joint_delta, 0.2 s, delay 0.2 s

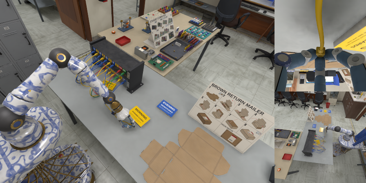R joints -13 62 -44 105 11 4 -1, 526 -311 57, 18 -62 -76, 93 -13 33, 6, tips 0 -14 145, 12 8 145, -5 2 145. Torso joints 584. Base. Camera 166 -582 944, 52 38 -77, 67 -74 8

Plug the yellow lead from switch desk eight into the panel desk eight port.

R426474464569520515528494t500510495i489490493m510494493 B500500500
